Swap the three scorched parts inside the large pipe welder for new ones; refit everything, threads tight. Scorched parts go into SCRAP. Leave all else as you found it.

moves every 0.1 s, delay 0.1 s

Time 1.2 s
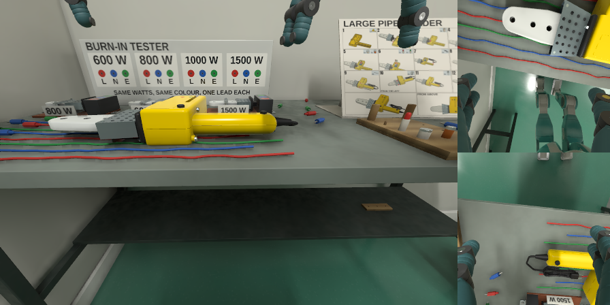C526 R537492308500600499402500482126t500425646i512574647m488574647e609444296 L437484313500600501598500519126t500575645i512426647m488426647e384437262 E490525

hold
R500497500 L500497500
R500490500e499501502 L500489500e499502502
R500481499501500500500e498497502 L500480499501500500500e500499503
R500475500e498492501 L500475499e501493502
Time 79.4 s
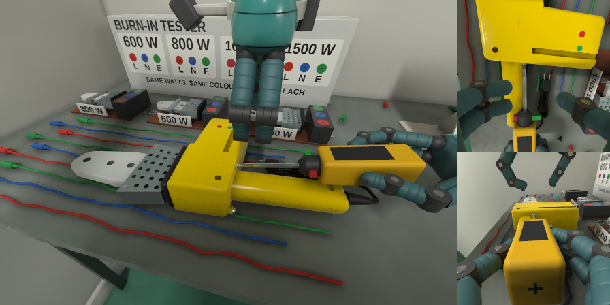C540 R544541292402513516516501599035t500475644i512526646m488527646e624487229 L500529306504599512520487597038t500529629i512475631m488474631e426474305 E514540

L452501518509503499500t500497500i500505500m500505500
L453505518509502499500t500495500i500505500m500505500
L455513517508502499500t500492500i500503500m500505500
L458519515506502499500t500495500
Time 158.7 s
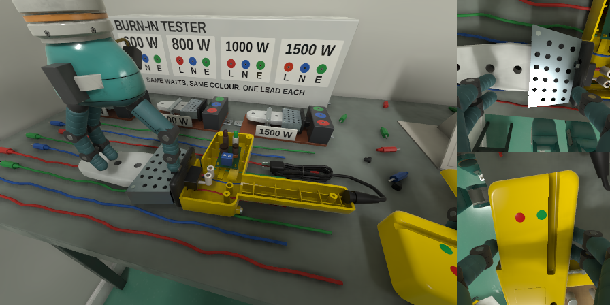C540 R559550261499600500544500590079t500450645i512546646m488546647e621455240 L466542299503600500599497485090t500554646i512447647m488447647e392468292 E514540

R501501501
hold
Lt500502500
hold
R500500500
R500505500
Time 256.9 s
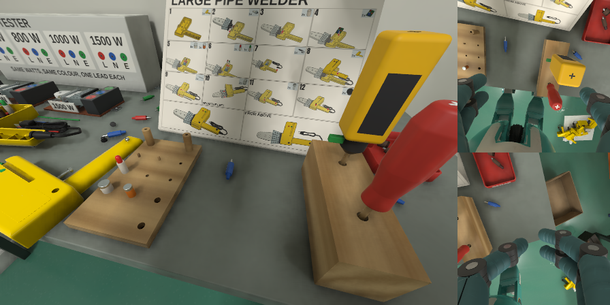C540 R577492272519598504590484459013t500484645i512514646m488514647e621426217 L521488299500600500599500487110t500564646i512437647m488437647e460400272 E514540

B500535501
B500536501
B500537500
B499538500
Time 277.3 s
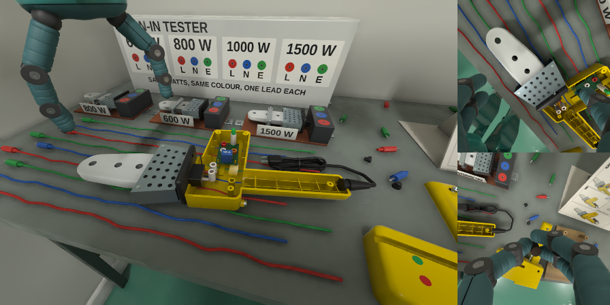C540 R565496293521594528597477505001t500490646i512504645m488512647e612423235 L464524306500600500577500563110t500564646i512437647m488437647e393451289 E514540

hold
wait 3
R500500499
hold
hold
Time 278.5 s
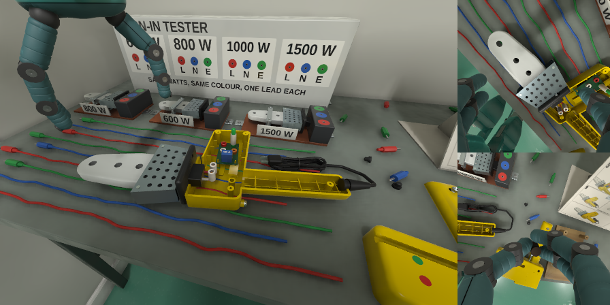C540 R565496292521594528597476505001t500490646i512504645m488512647e613423235 L464524306500600500577500563110t500564646i512437647m488437647e393451289 E514540

B500491500
B500488500
B500484500
B500481499
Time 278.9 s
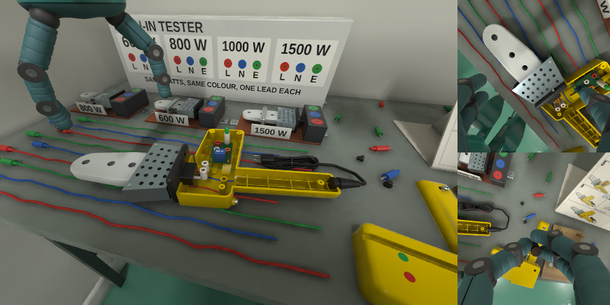C539 R566495293521594528597476506001t500490646i512504645m488512647e613423236 L464523306500600500577500564110t500564646i512437647m488437647e392450288 E514540

B500478499
B500475500
B501473500
B501471499
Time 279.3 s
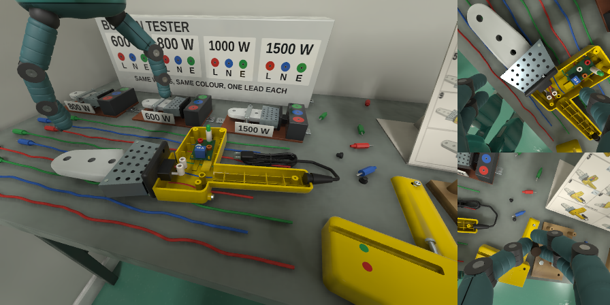C540 R568495291521594528597476505001t500490646i512504645m488512647e615422234 L466522306500600500577500563110t500564646i512437647m488437647e396450289 E514540

B500468499
B500466500
B500465500
B500464499
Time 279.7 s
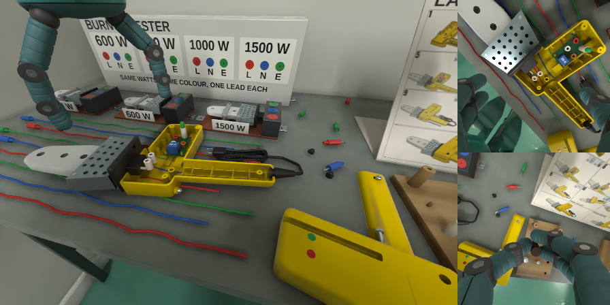C540 R570494292521594528597477506001t500490646i512504645m488512647e616421235 L469522306500600500577500564110t500564646i512437647m488437647e396449289 E514540

B500462499
B501462499
B501462499
B500462499
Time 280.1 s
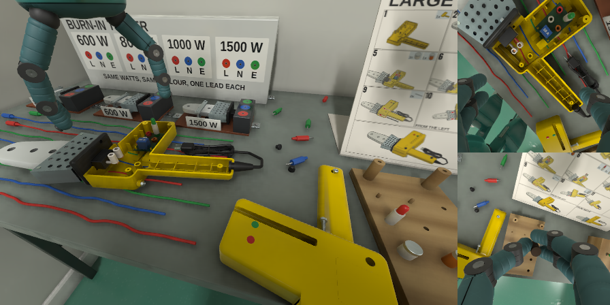C540 R570498293521594528597477505001t500490646i512504645m488512647e616425236 L469525307500600500577500564110t500564646i512437647m488437647e396453290 E514540

B500463500
B500464500
B500465499
B500466499
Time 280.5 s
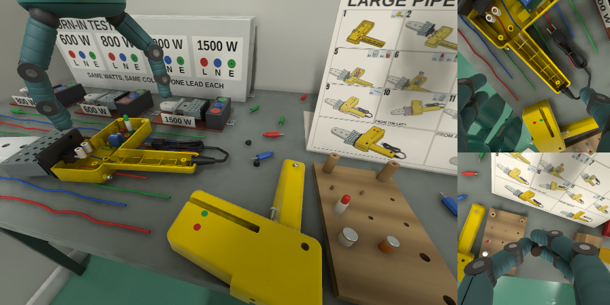C540 R572497291521594528597477505001t500490646i512504645m488512647e617424234 L470525305500600500577500563110t500564646i512437647m488437647e398452288 E514540

B500468500
B500470500
B501472499
B501475499
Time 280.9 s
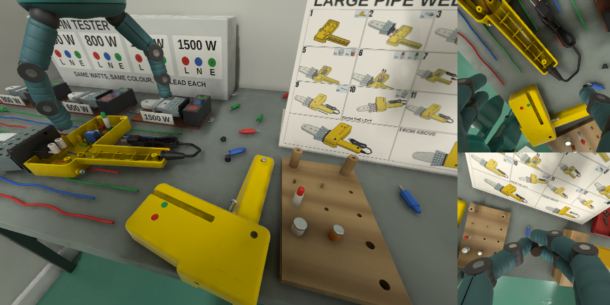C540 R565500290521594528597477506001t500490646i512504645m488512647e613428233 L464528304500600500577500564110t500564646i512437647m488437647e393455287 E514540

B500478500
B500481500
B500484500
B500487500
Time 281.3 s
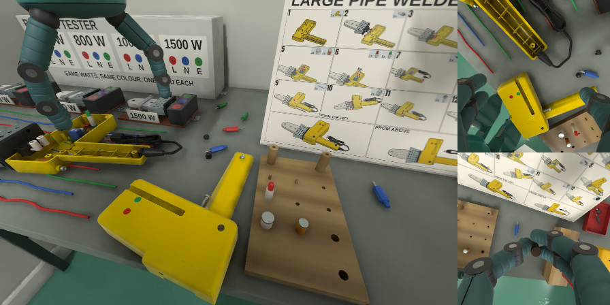C540 R569494289521594529597477507001t500490646i512504645m488512647e617422232 L468522301500600500576500565110t500564646i512437647m488437647e397449283 E514540

B500490500
B500494499
hold
hold
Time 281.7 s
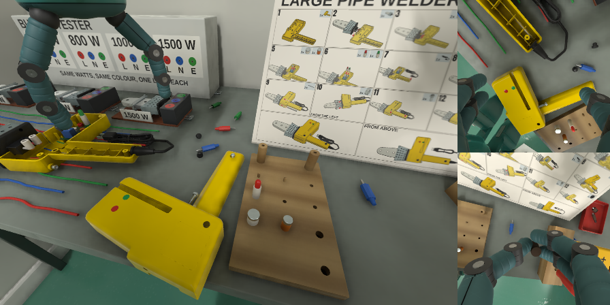C540 R566498294521594528597477506001t500490646i512504645m488512647e614425237 L465525308500600500577500564110t500564646i512437647m488437647e394453291 E514540

hold
hold
hold
R515497499
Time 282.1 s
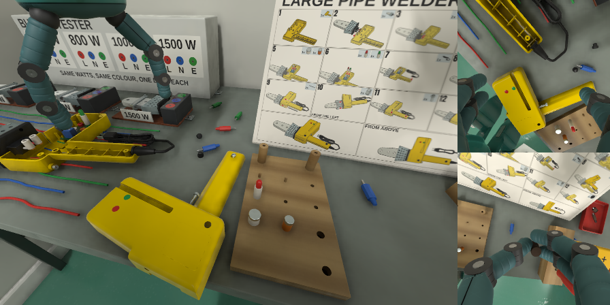C540 R567498294521594528597477506001t500490646i512504645m488512647e614425237 L465526308500600500577500564110t500564646i512437647m488437647e394453290 E514540

R530493497
R543490496
R550489496
R552491496
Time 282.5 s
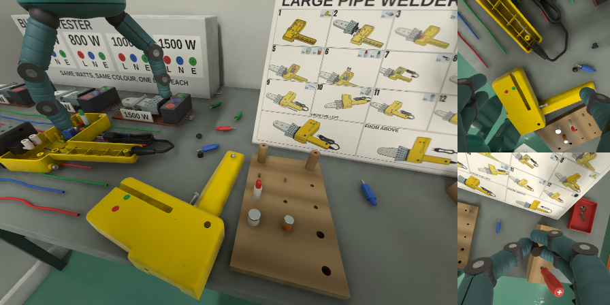C540 R583494293520594528597477506001t500490646i512504645m488512647e623429224 L465526308500600500577500564110t500564646i512437647m488437647e394453290 E514540

R552493497e515508464
R553496498500500499500e511507469
R553498499
R553501500
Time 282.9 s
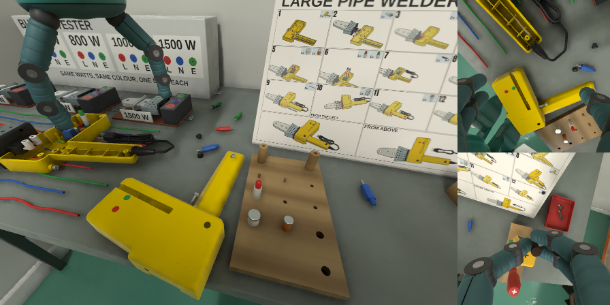C540 R606493292520594528597477506001t500490646i512504645m488512647e628433209 L465526308500600500577500564110t500564646i512437647m488437647e394453290 E514540

R553501500501499500500
R552505501
R550510502
R543520506500500499500
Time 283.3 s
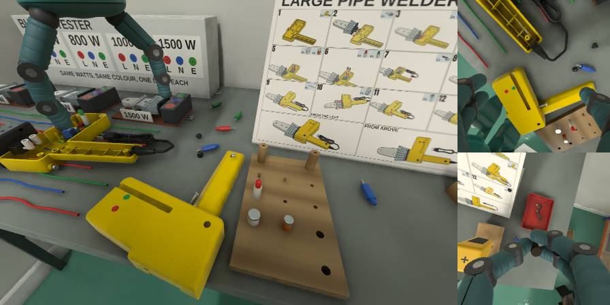C540 R632496293520594529597478507001t500490646i512504645m488512647e631437202 L465525308500600500577500564110t500564646i512437647m488437647e394453290 E514540

R534530509
R522539512t500505498m500493497e501505513
R513544513t500506498i500499500m500492497e500505517
R508545513t500507497i500498499
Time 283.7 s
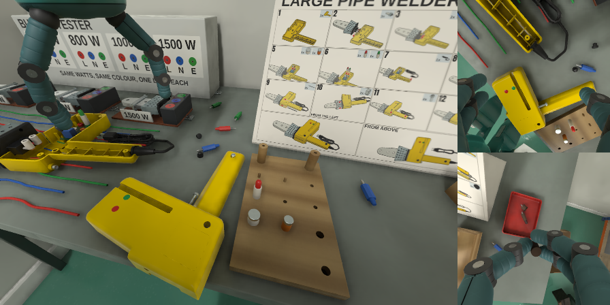C540 R641514298520594529597477507001t500490646i512504645m488512647e631440208 L465526308500600500577500564110t500564646i512437647m488437647e394453290 E514540

R506545511t500508497i500497499m500491497
R504539509t500509496m500490496
R503536505t500508497m500491496
R501533502t500506497i500501500
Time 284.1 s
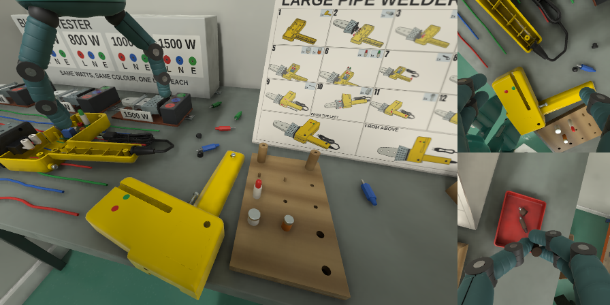C540 R640528298521594528597477506000t500491646i512502644m488512647e628442213 L462522307500600500577500563110t500564646i512437647m488437647e391450290 E514540

R500532501t500503499i500503501m500493498
R500529500500499500500
R500524500
R500514500
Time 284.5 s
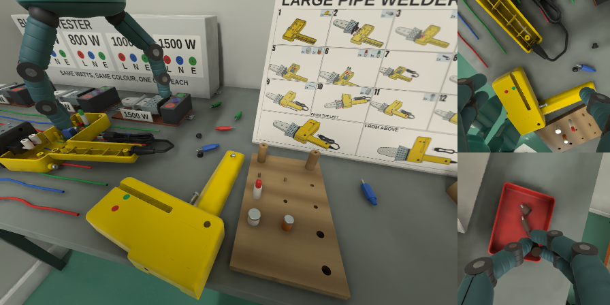C540 R640539299520594529597477507002t500490646i512505645m488512647e628447217 L462522307500600500577500563110t500564646i512437647m488437647e391450290 E514540

hold
R500500500
hold
R499501500
R497509499e499501504
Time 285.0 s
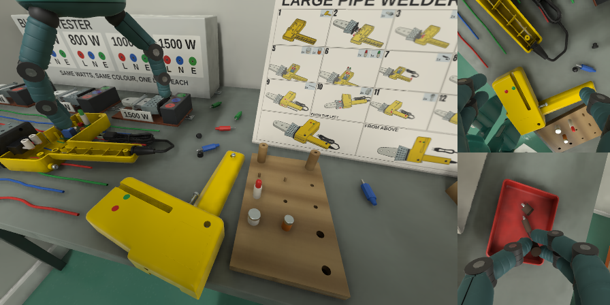C540 R640541299520594529597477507002t500490646i512505645m488512647e628447218 L462522307500600500577500563110t500564646i512437647m488437647e391450290 E514540

R495518498e498503507
R495521498
R495521498
R496519498500501500500
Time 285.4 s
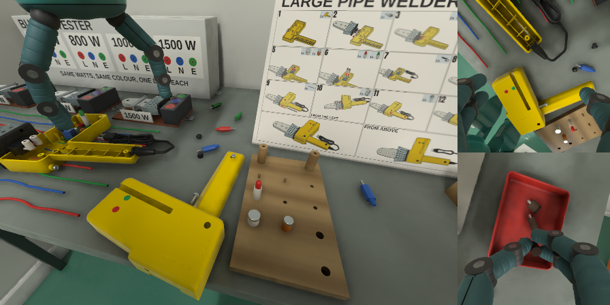C540 R640553300520594529597477508002t500490646i512505645m488512647e631453223 L465526308500600500577500564110t500564646i512437647m488437647e394453290 E514540

R497512500
R499508500
R500506500
hold
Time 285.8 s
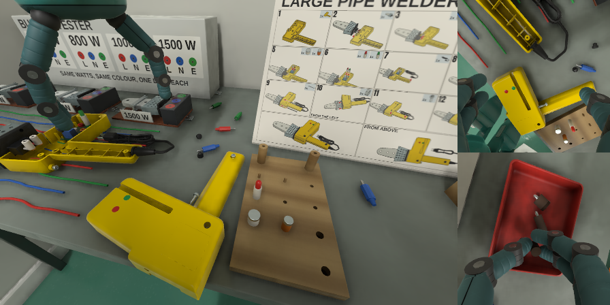C540 R640557300521594529597477507002t500490646i512505645m488512647e631455225 L465526308500600500577500564110t500564646i512437647m488437647e394453290 E514540

hold
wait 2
Rt500503499m500495498
Rt500501499m500498499
Rt500499500i500501500m500501500
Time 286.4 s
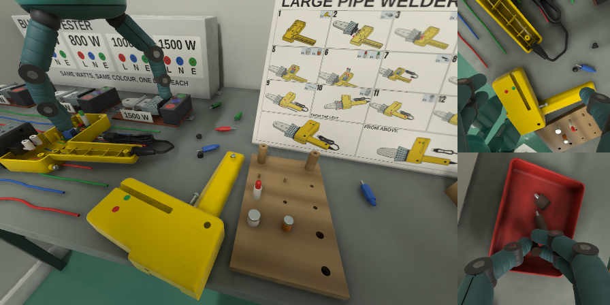C540 R640557300521594529597477507003t500489646i512505645m488512647e631455225 L465526308500600500577500564110t500564646i512437647m488437647e394453290 E514540

Rt500498500i500503500m500502500
Rt500497500i500504500m500503500
Rt500496500i500505500m500504500
Rt500493500i500509501m500507500
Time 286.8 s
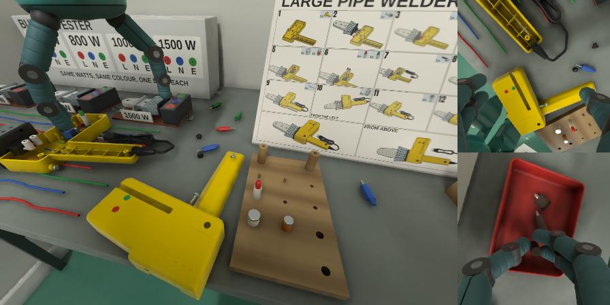C540 R640556300521594529597477507010t500486646i512509645m488516647e631455225 L465526308500600500577500564110t500564646i512437647m488437647e394453290 E514540

R500501500t500494499i500509501m500503499
Rt500496499i500507501
Rm500499500
hold
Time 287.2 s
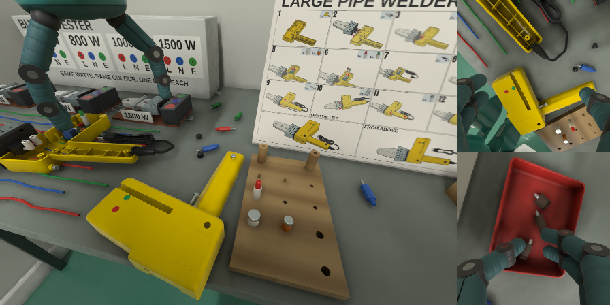C540 R640557300521594529597477507020t500481645i512517646m488518646e631455225 L465526308500600500577500564110t500564646i512437647m488437647e394453290 E514540

hold
hold
hold
hold
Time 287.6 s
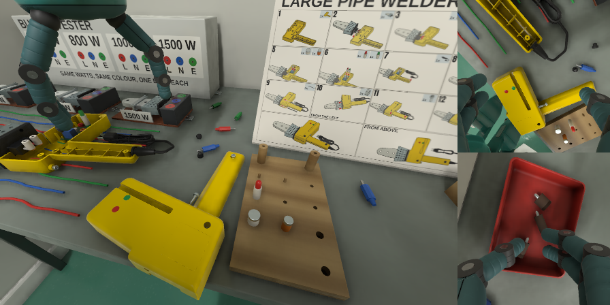C540 R640557300521594529597477507020t500481645i512517646m488518647e631455225 L465526308500600500577500564110t500564646i512437647m488437647e394453290 E514540

R500488500i500501500
R500476500m500501500
R500469499500501501500
R500468496500503502500i500501500
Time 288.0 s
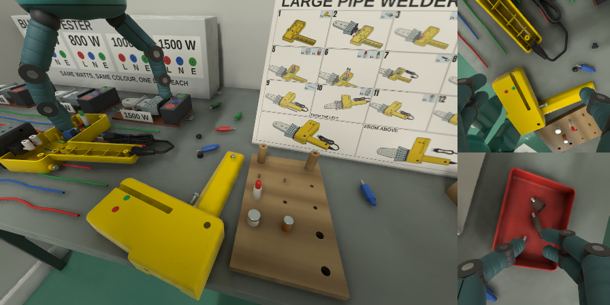C540 R640548299520594529597477506021t500481645i512518646m488518647e631452221 L465526308500600500577500564110t500564646i512437647m488437647e394453290 E514540

R501461494499506503500
R501454492498510505500
R500450489498512506500
R498451487497512506500
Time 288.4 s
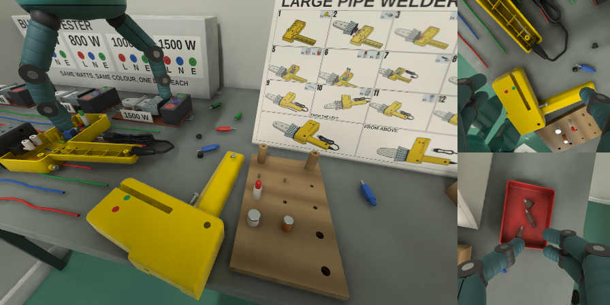C540 R640526295517596524598485491021t500481645i512518646m488519647e632445212 L465526308500600500577500564110t500564646i512437647m488437647e394453290 E514540

R497453486496513507500e498484486
R496456486496515508500
R495457485496516507500
R494459483496516507500
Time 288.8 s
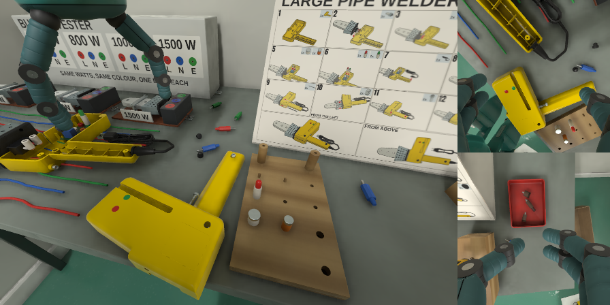C540 R637506288511598515595494469021t500481645i512518646m488519647e631439206 L465526308500600500577500564110t500564646i512437647m488437647e394453290 E514540

R489463481496516507500
R484469479495516506500
R474479475495515505500
R466488471495513505500
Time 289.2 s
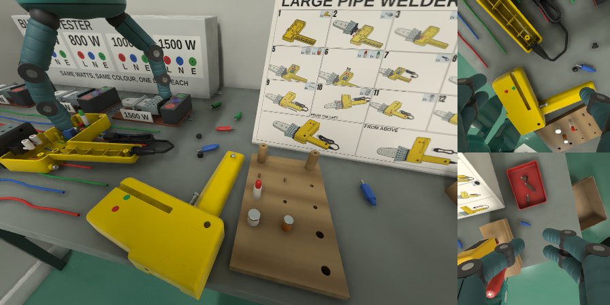C540 R628494278505600507586499448021t500481645i512519646m488519647e631437201 L465526308500600500577500564110t500564646i512437647m488437647e394453290 E514540

R462494469496512504500
R462497470496511504500
R468499476496509503500
R477500484497508502500
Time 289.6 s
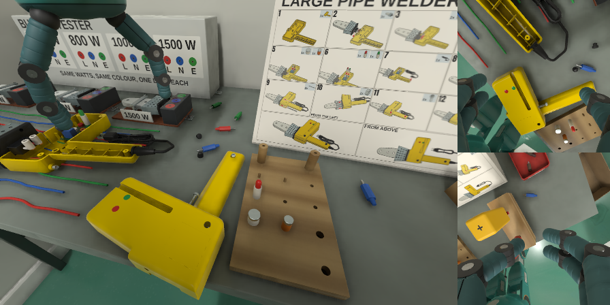C540 R613493266502600501576499436021t500481645i512518646m488519647e631437194 L465526308500600500577500564110t500564646i512437647m488437647e394453290 E514540

R488500492498513502500
R497500498500521502500
R500500500500531501500
R500500500500540501500
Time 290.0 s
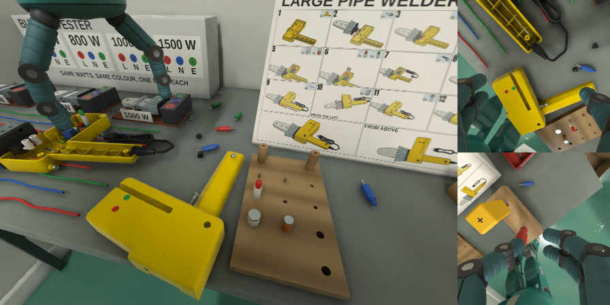C540 R611492265500600500553500415021t500481645i512519646m488519647e631438193 L465526308500600500577500564110t500564646i512437647m488437647e394453290 E514540

R500501500500544501500
R501501500500545501500
R501500501500545500500
R500500500500544500500
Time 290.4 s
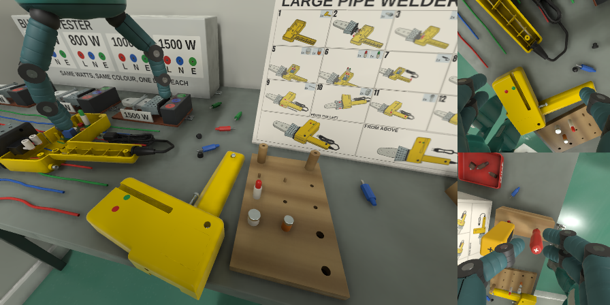C540 R611493265500600500488500401021t500481645i512519646m488519647e631438193 L465526308500600500577500564110t500564646i512437647m488437647e394453290 E514540

R499500500500544501500e498497498
R500500500500543501500
R500499501500535500500
R500500500500526500500
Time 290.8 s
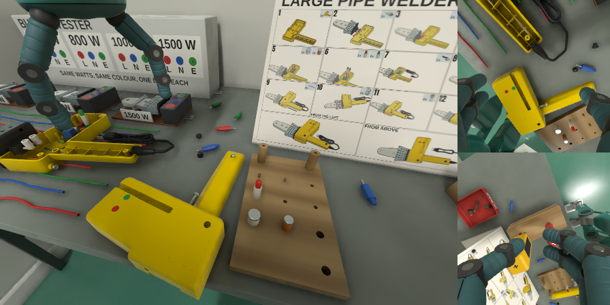C540 R611493265500600499433500425021t500481645i512519646m488519647e631437193 L465526308500600500577500564110t500564646i512437647m488437647e394453290 E514540

R500500500500514500500
hold
hold
hold
B500502500
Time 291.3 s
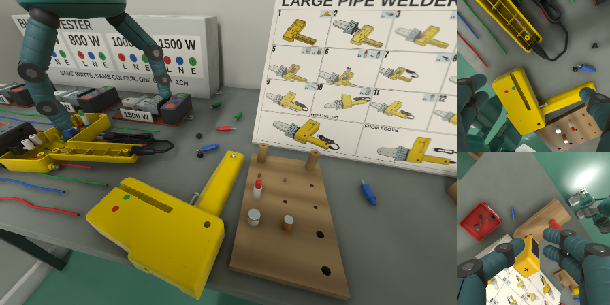C540 R611493265500600499425500434021t500481645i512519646m488519647e631437193 L465526308500600500577500564110t500564646i512437647m488437647e394453290 E514540

B500505500
B500509500
B500513500
B501516500
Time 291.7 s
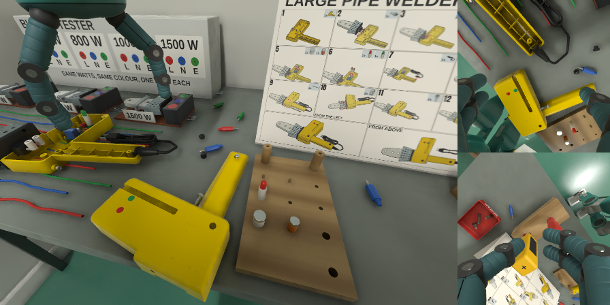C541 R608490263500600499425500434021t500481645i512519646m488519647e628435191 L461523306500600500577500564110t500564646i512437647m488437647e391451288 E514540

B501519500
B501522500
B500525500
B500528500
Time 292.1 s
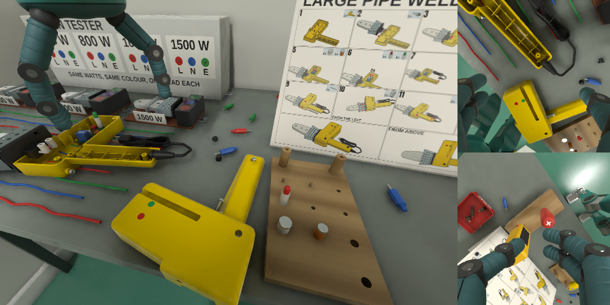C540 R603486268500600499425500434021t500481645i512519646m488519647e624430196 L456519311500600500577500564110t500564646i512437647m488437647e387446292 E514540

B501531500
B501532500
B501534500
B501535500
